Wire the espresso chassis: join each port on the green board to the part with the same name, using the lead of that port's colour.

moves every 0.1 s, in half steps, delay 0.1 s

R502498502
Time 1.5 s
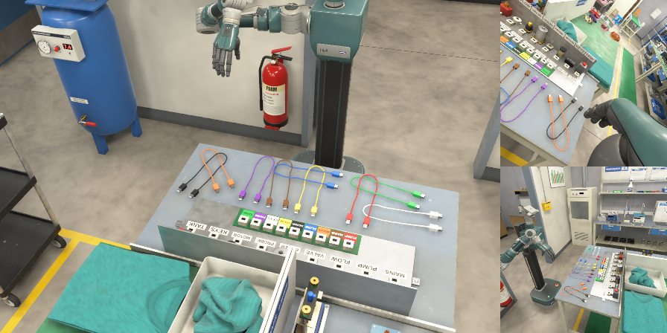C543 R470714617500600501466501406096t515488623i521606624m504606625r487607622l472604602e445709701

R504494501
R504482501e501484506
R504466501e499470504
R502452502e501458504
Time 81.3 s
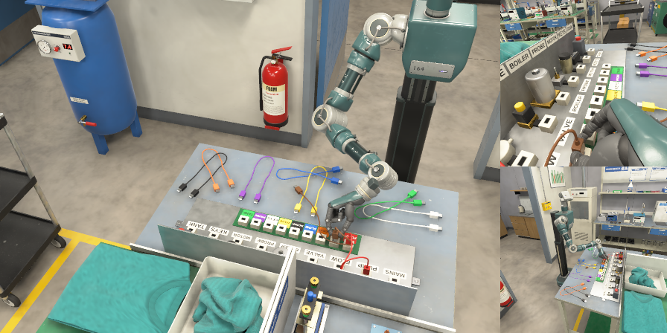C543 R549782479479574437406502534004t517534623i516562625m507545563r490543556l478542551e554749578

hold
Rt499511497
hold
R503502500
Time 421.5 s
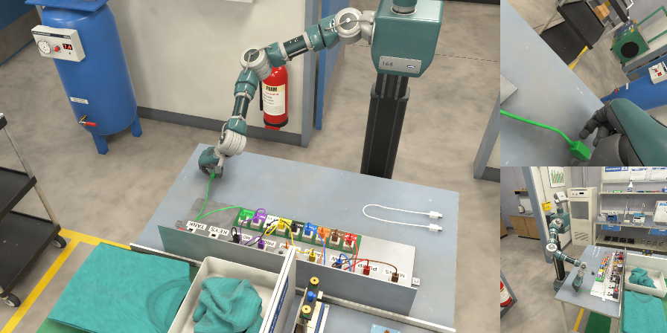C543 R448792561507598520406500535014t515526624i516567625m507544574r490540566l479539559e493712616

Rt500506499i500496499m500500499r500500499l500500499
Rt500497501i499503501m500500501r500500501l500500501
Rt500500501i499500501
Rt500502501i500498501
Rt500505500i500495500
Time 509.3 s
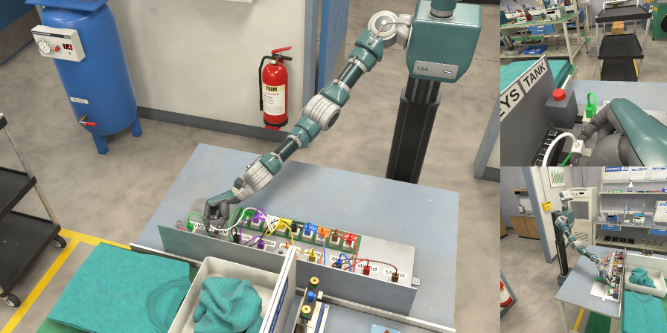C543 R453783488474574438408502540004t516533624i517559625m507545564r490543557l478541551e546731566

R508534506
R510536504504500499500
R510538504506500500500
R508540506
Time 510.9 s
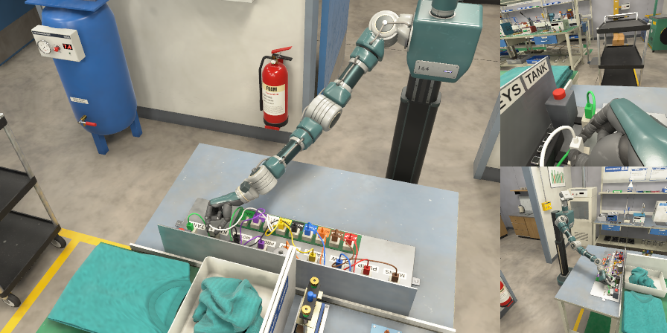C543 R454784488468573440408493539003t521535623i516560626m507545563r490543556l478541551e547733566

hold
Ri507460477
R508534509
R507526504
R506516503
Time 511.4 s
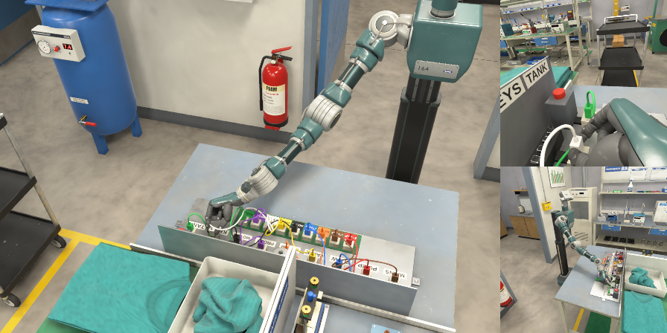C543 R454785488468573440408492539002t521535623i517561626m507545563r490543556l478541551e547733566

R504508499
R503500497i507460478
Rt498525489i505470485m500500502r500499502l500499501
Rt497507498i502489495m500499504r500499504l501499503
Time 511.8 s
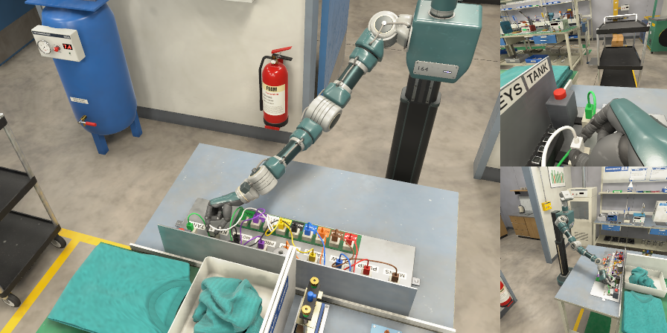C543 R454784488469575442408493540003t519535623i516561626m507545563r490543556l478541551e547733566

R504502502t496494501i500504499m499499510r500497507l501498507
Rt496492501i499506499m499499506r500498508
Rt496492501r500499505
Ri499505500m500500502r500500502l500500502
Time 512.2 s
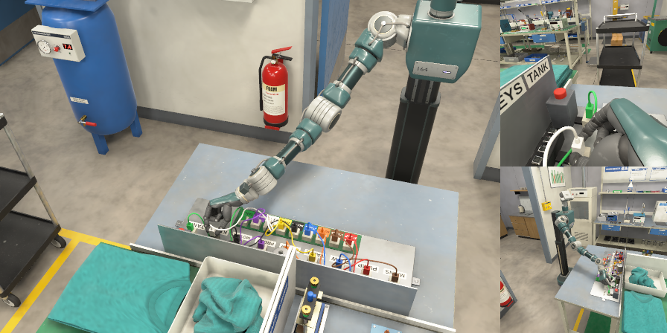C543 R454785487469575442409493540008t516530624i516564625m506543571r490540563l479539557e547733566

Rt500499500r500500501l500500502
Rm500500502
R504490504497500497500m500500502
R503484503496500496500t500501500i499501501
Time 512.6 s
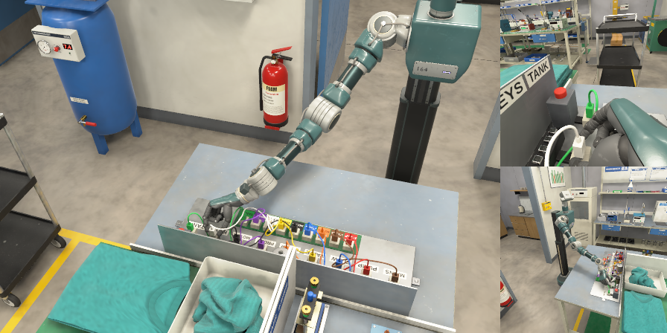C543 R454785487469575442409493540014t515526624i515568625m506543573r490540566l479539560e547733566

R501478504494500494500
R503478503496500493500i499500500
R503478503496500493500i500499500
R503480503497500494500i500498500
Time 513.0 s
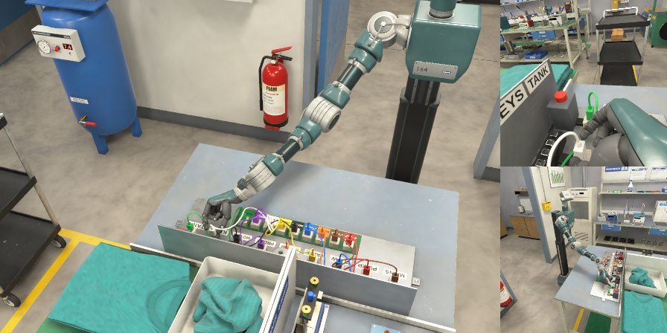C543 R454781487472575440408498540014t515527624i515569626m506543574r490540566l479539560e547734567

R503486503497500497500
hold
R503496503
hold
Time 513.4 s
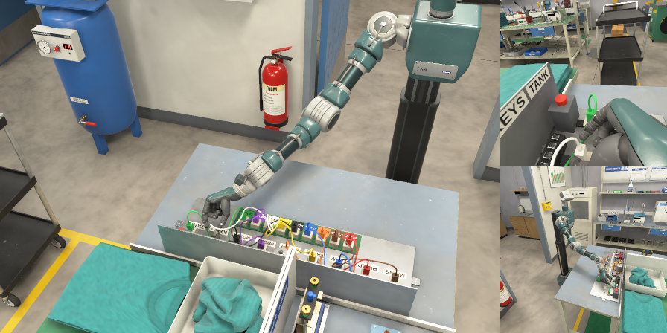C543 R454779487474575439408501540013t515527624i515567626m506543574r490540566l479539560e547734568

Rt500502500i500496499
Rt500504501i501494500
Rt500504500i501494500
Rt500504500i501495500
Rt500505500i500494500
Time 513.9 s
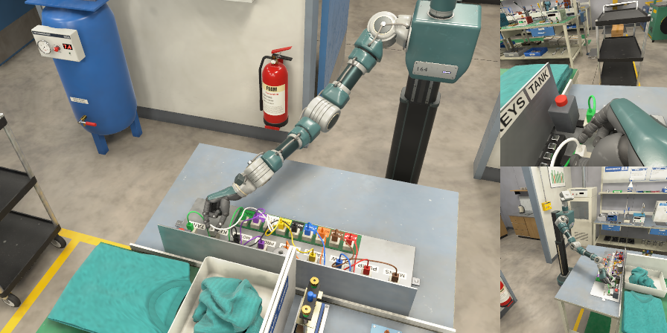C543 R454779487474575439408501540006t515531625i516561626m506543574r490540566l479539560e547734568

Ri500495500
Rt500505500i501495500
Rt500505500i501494500
Rt500505500i501494500
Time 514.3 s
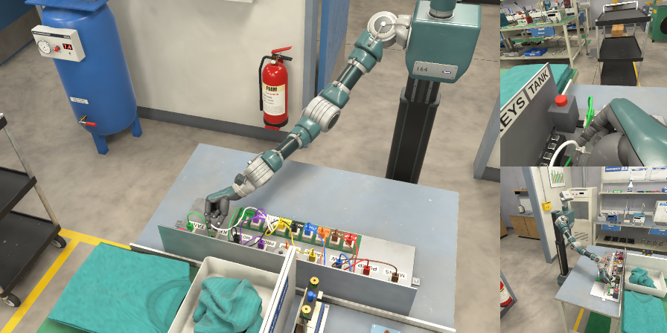C543 R454779487474575439408501540000t515536625i516555626m506543574r490540566l479539560e547734568

Rt500501499i500497499
Rt500509497i501491497m500500499l500500499
Rt501515495i502486495m500500497r500500497l500500497
Rt501520494i503484494l501500497
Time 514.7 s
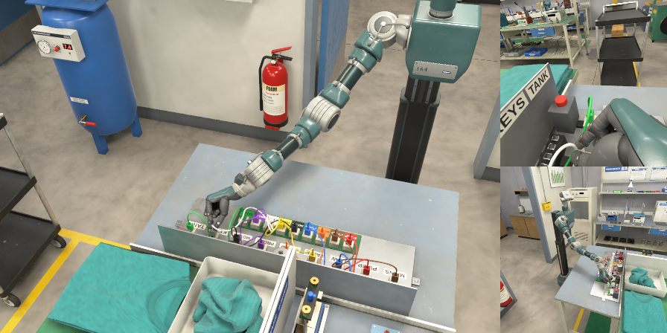C543 R454779488474574439409501540000t515535625i517551625m506543574r490540566l479539559e546734568

Ri503484494m500500497r500500497
Rm500500497r500500497l501501497
Rt500513496i501490496m500500497
Rt501512497i502491497m500500497r500501497
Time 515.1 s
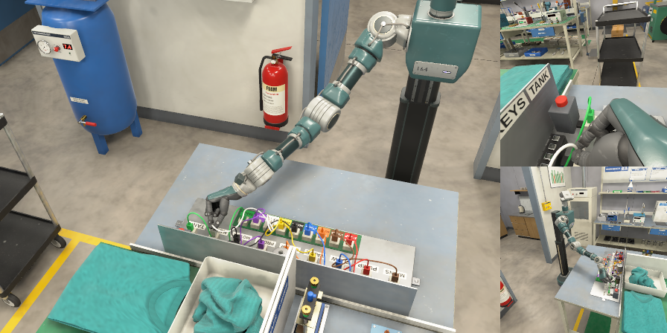C543 R454778487474574438408501540000t515537625i517551625m506543569r490540561l479540556e546734568

R504502502
R506510503
R504518504
R506524506t500513496r499501501
R506530506t500515496i501488496r499501500
